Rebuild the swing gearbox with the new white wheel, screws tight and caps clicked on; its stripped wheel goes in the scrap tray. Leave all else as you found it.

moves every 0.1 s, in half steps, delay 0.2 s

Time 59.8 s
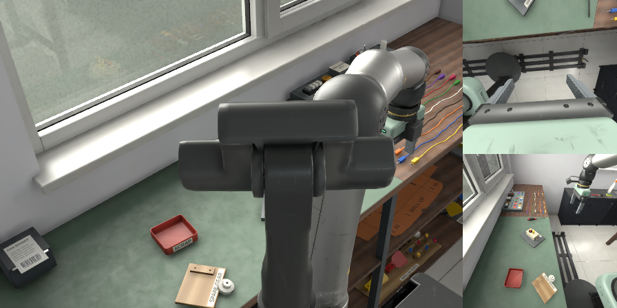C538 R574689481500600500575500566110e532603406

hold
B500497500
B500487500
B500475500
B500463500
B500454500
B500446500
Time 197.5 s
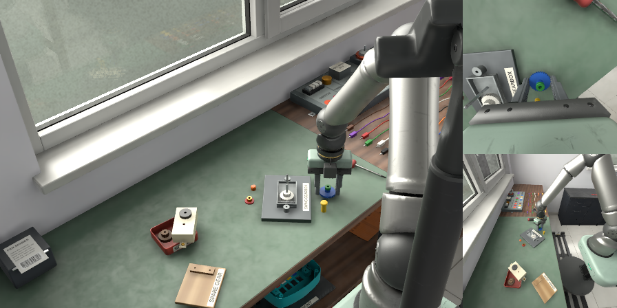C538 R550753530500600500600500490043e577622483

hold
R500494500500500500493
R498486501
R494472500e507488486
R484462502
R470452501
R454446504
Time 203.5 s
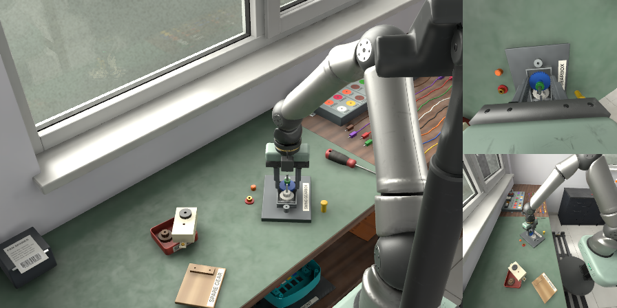C538 R523748533500600500600500490055e563624485

hold
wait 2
R500492500
R500480500
R500462500
R500450500
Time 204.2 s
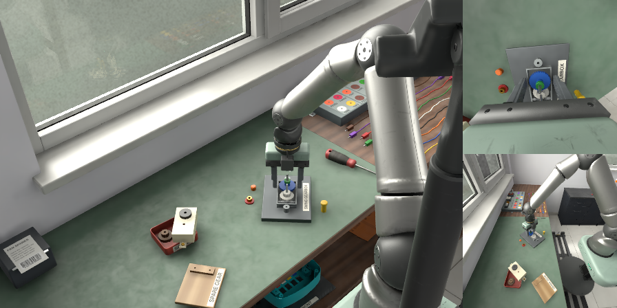C538 R523746533500600500600500490055e564623484

R497448499
R493452499
R484466498
R472482494500500500483
R450496490
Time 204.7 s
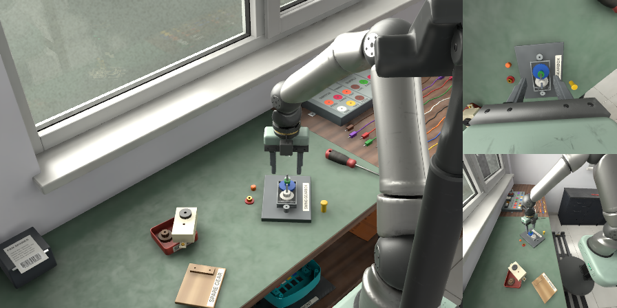C538 R521733533500600500600500490055e565617478

R434510486
R424526484e461522520
R422534484
R436540487
R457542490
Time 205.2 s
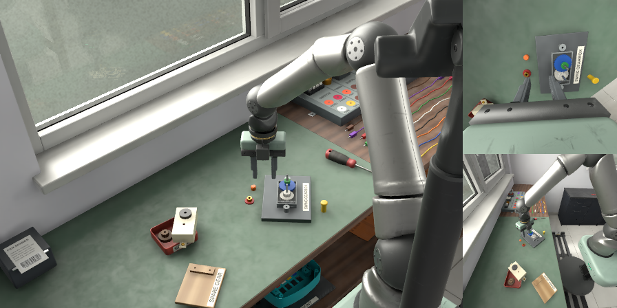C538 R501738528500600500600500490038e555621482

R479534496
R491522499
R497510499
hold
hold
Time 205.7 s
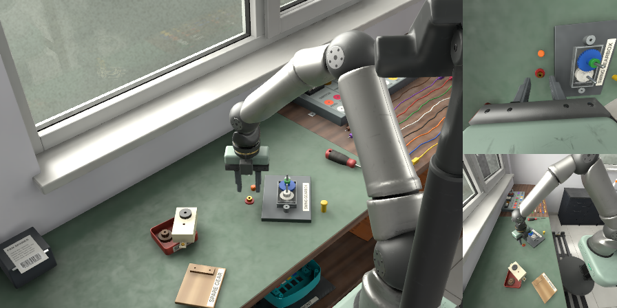C538 R497745527500600500600500490038e549626485

hold
R501510502500502500497
R501524502
R501538502500500500497
R500542500
R500534500
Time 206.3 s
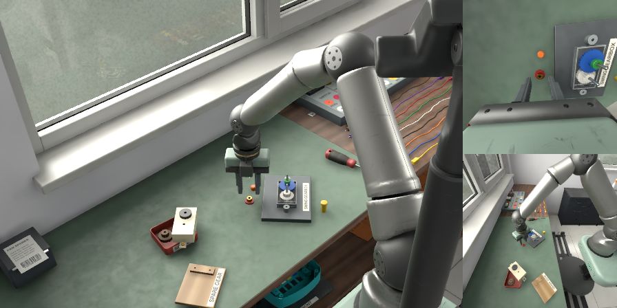C538 R497750528500600500599500490032e548628487

R500522500
R500510500
hold
hold
R500500500500500500497
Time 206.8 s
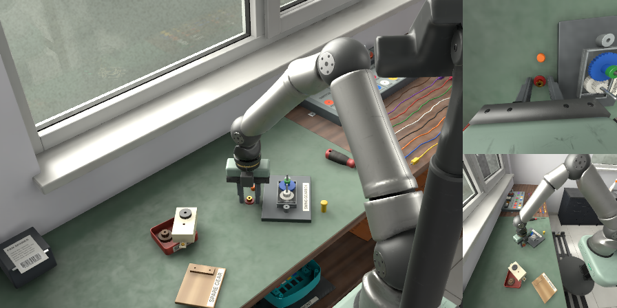C538 R497755528500600500599500490032e546631489

hold
R500500500500500500497
hold
R500500500500500500497
hold
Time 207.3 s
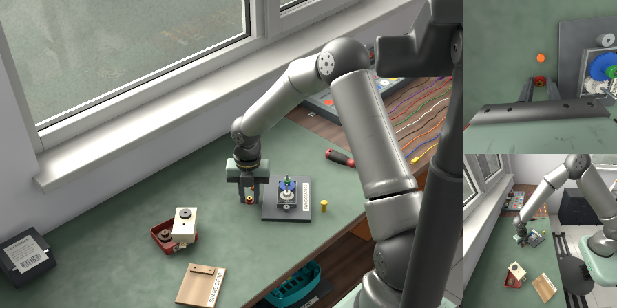C538 R497755528500600500599500490025e546631489

hold
R500500500500500500496
R500500500500500500509
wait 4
R500494500500500500504
R502486499
R506474500
R514464498e523478488
R528456495
R542450496
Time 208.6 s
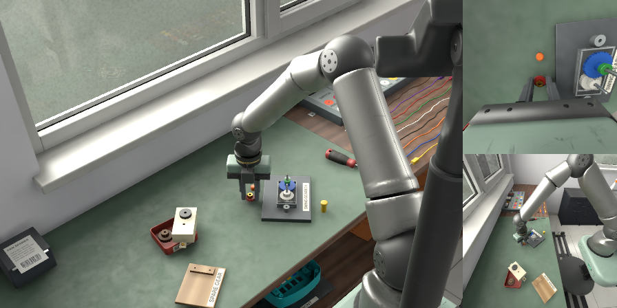C538 R498750527500600500599500490025e549628487

R553446493
R564448493
R562456492
R553468493
R543482495
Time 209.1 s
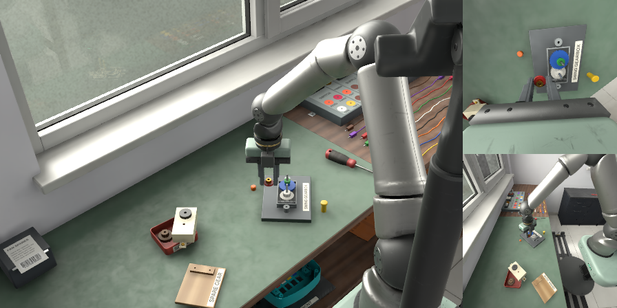C538 R513736526500600500599500490025e560617477

R533492497
R521506498
R513516499
R504518500
R502514499
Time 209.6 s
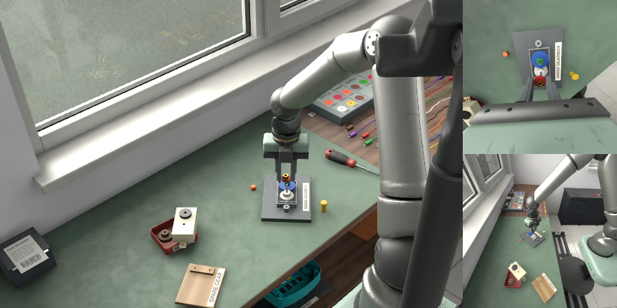C538 R522735525500600500599500490025e564614475

R500508500
hold
R500500500
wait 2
R500504500
R501508502
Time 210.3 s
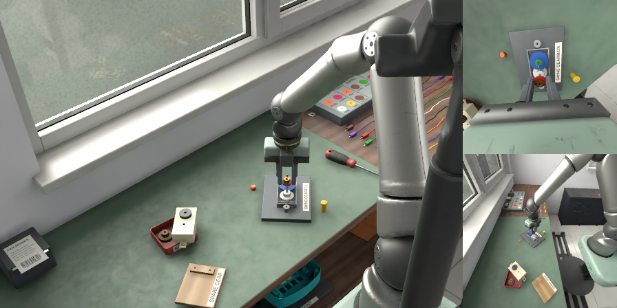C538 R522737525500600500599500490025e564615476

R501510502
R500510500
R499512498
R499512498
R500510500e506508508
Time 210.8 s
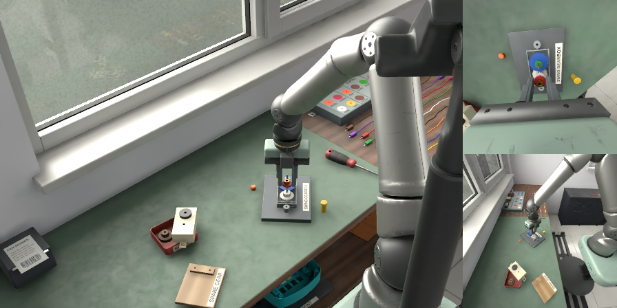C538 R522740525500600500599500490025e563616477

R500510500
R500512500
R500512500
R500510500
R500510500
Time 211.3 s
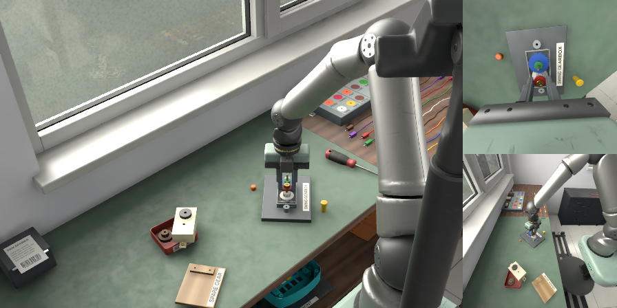C538 R522743525500600500599500490025e563618479

R500510500
R500508500
R500504500
R500502500
hold
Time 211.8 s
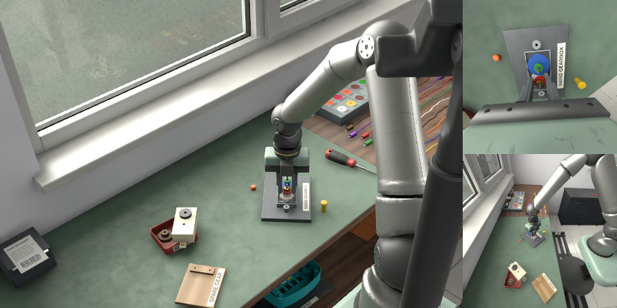C538 R522745525500600500599500490025e563619480

hold
R500502500500500500513
hold
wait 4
R500490500
R500478500
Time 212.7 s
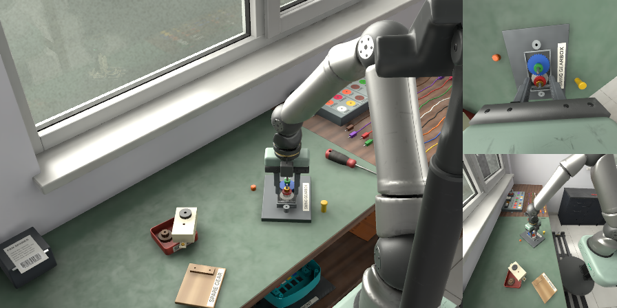C538 R522746525500600500599500490038e563620481

R500464500
R500454500
R496456500
R490466496
R471472488500498500500
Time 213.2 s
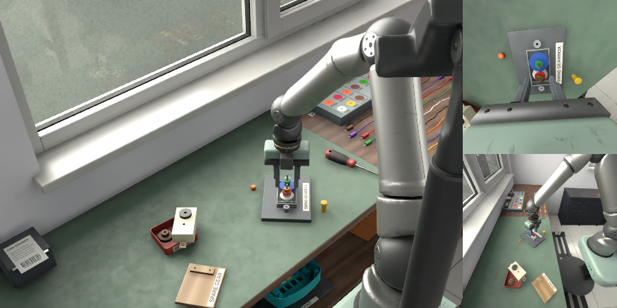C538 R522736525500600500599500490038e564615475

R450476479
R429482471
R416488465500498500528e465502499
R409492462
R406496461498498501500
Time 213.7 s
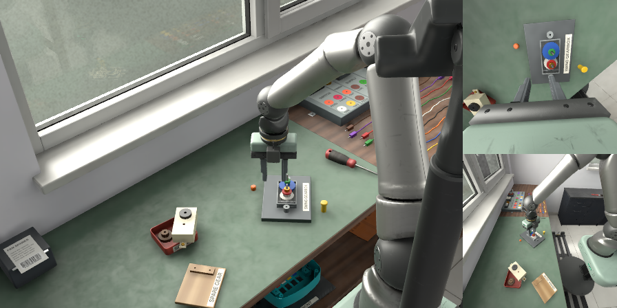C538 R506730518500600500600500491056e558613472

R403498460
R404500462500498500500
R406502461500496500500
R406504461e449522508
R409508462
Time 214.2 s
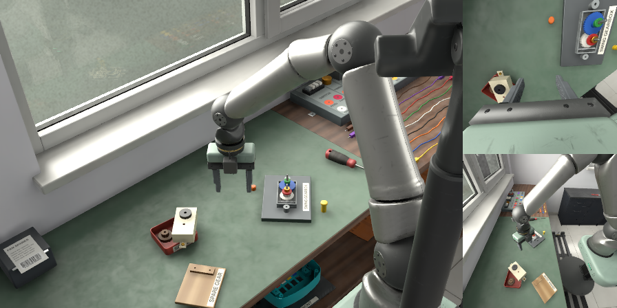C538 R482729508500600500600500493066e543617472

R412512465500498500500
R427518470
R445522477501498502500
R467520488
R485516495
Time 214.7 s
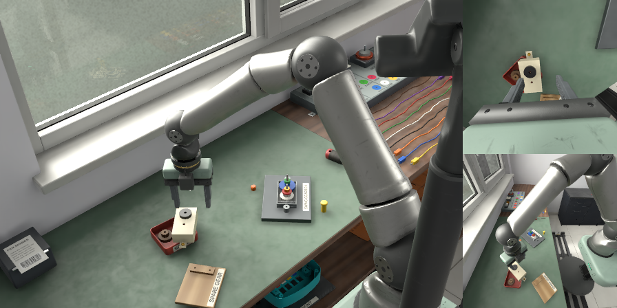C538 R459733499501600499600499495066e528624474

R496510500
hold
hold
R502506499500500500497
R502514499500500500496
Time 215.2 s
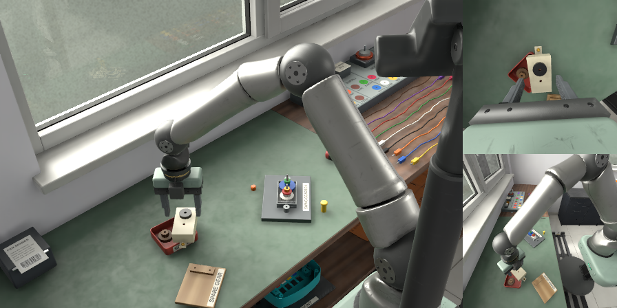C538 R456736498500600500600500495066e527626474

R500526500
R500536500
R500538500
R500530500e495518513
R500520500e498514512
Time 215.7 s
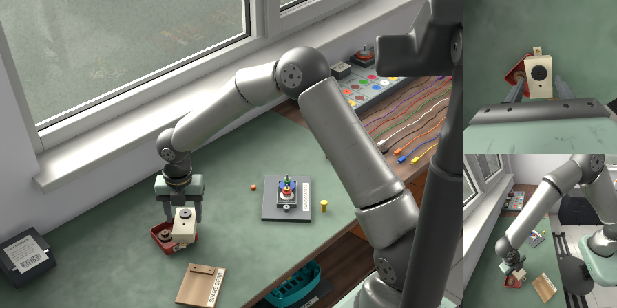C538 R456743498500600500600500495062e524629476

R501514502e496508506
hold
hold
R500500500500500500497
R500500500500500500496
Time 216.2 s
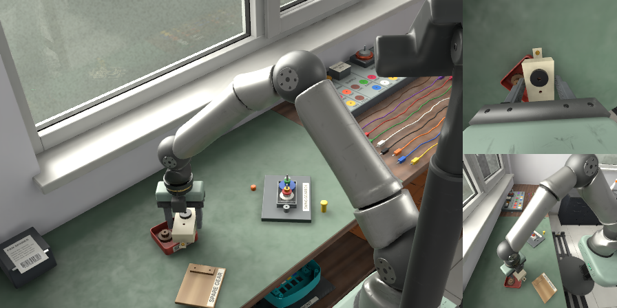C538 R456747498500600500600500495062e523631478

hold
R500500500500500500497
hold
R500500500500500500497
hold
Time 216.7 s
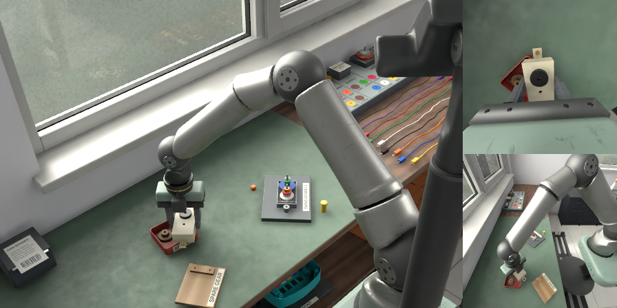C538 R456747498500600500600500495052e523631478

R500500500500500500497
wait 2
R500494500500500500494
R503486501
R510478504
R521474509
R537474515
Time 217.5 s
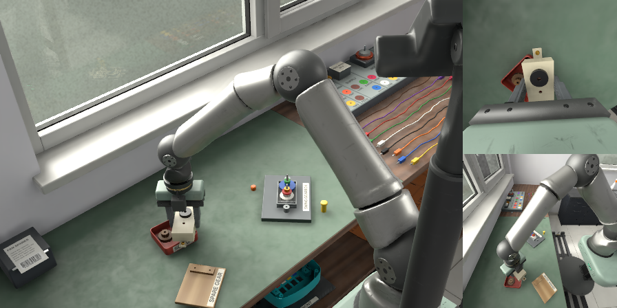C538 R457744498500600500600500495052e525629477

R550474522500502500500
R565476532
R578478537
R588480540499502498500
R590482541e564478502
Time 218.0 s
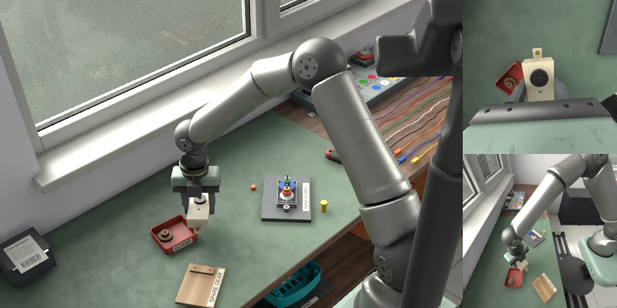C538 R470738504500600500600500494052e537622476

R591486542500502500500
R594486544500504500500
R593486542
R591488542
R586494540500502500500
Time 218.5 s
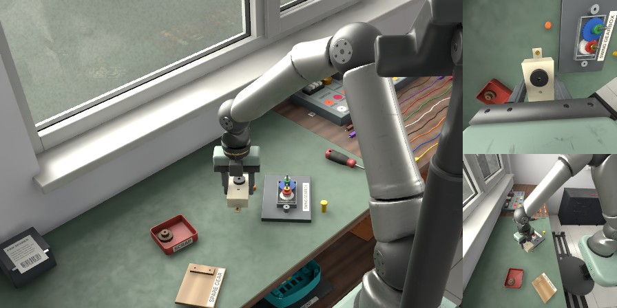C538 R498733517500600500600500492052e553616475

R580498536e546498502
R569502530500502500500
R554508525
R538514519
R524518512
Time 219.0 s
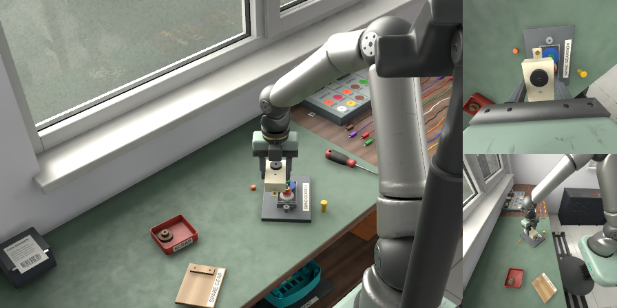C538 R519733526499600500600501490052e565615475

R511524506
R503528501
R500524500
R500514500
R500508500
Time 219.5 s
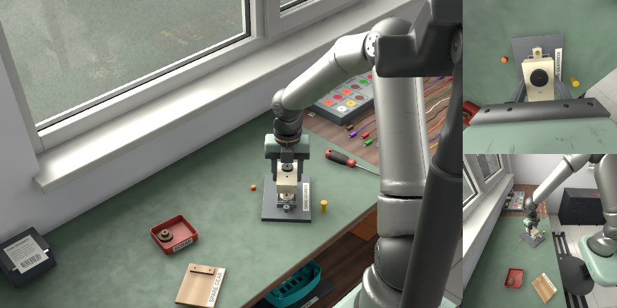C538 R522739528500600500600500490052e565618479

hold
hold
hold
R499500498
R500506500
R500510500
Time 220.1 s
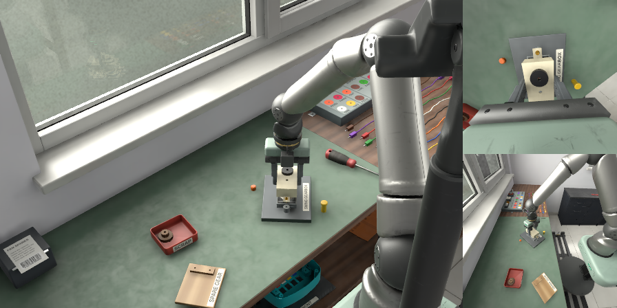C538 R522740528500600500600500490052e565618479

R500510500
R502510499
R500510500
R500510500
R500510500
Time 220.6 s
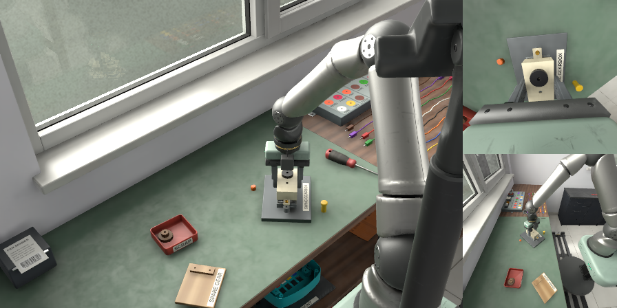C538 R522744528500600500600500490052e564620481

R500508500
hold
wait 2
R500502500
R500506500
R500508500
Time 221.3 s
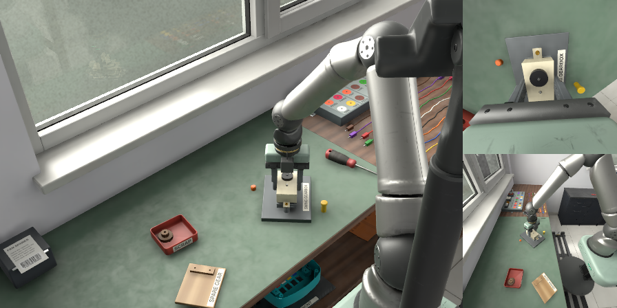C538 R522745528500600500600500490052e564621482

R500506500
hold
hold
R500502500500500500513
hold
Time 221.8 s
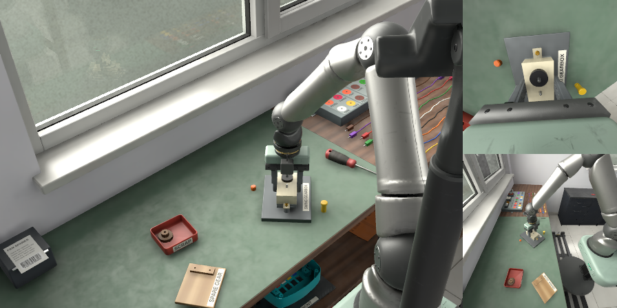C538 R522746528500600500600500490052e563621483

hold
hold
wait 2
R500490500
R500478500
R500462500
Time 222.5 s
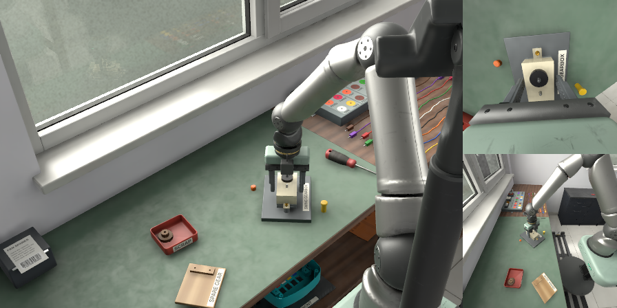C538 R522745528500600500600500490065e563621482

R500452500e514480477
R503454501e516482481
R504464505497498499500
R511472515494490500500
R521480524490482502500
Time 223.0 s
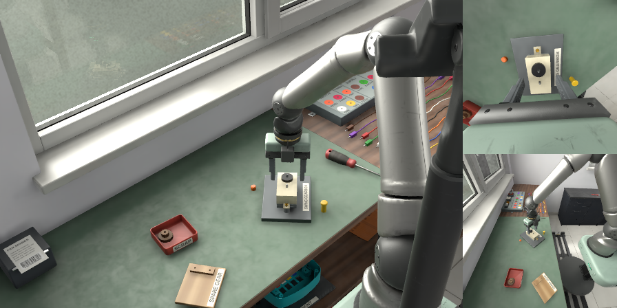C538 R523735529500600499600500491065e566616477

R532488535485476500500
R534494540484470498481
R535500542484470498500
R536502541484470498500
R537504543483470496500
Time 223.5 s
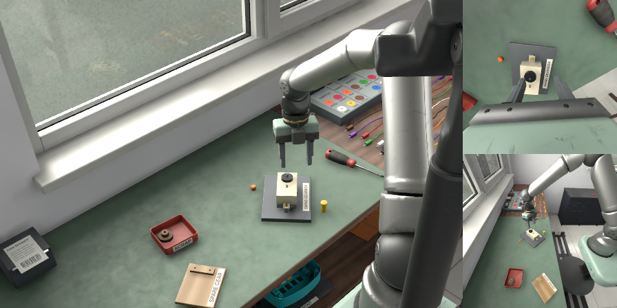C538 R531731538502599486599500515046e573623485

R539506542482470494500
R539506542482470494500e504554542
R537506543484470493500e501554539
R537508543486468493500e493552535
R537508543485468491500e485550532
